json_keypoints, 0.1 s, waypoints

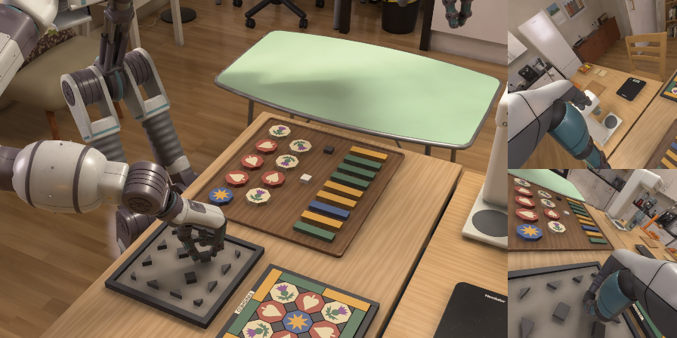R 625 -227 46, 0 -1 -100, 43 90 -1, 7, tips 21 38 153, 23 77 155, 9 55 79. L 740 325 499, 0 0 -100, -100 0 0, 119, tips 22 14 152, 30 -130 154, 6 -130 154. Camera 1594 -889 1135, -62 52 -59, 65 76 -1
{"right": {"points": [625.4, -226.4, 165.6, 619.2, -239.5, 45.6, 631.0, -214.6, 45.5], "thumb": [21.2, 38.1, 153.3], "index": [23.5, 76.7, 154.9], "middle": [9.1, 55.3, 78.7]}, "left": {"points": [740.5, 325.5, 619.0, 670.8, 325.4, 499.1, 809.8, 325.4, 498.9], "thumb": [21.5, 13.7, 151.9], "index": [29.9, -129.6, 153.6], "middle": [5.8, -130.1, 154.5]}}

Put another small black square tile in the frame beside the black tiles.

{"right": {"points": [625.3, -226.5, 151.6, 620.8, -236.1, 31.6, 629.4, -218.0, 31.5], "thumb": [22.3, 47.5, 151.1], "index": [24.3, 69.6, 152.3], "middle": [9.1, 55.4, 78.6]}, "left": {"points": [739.9, 325.2, 619.8, 670.3, 325.2, 499.9, 809.3, 325.2, 499.7]}}
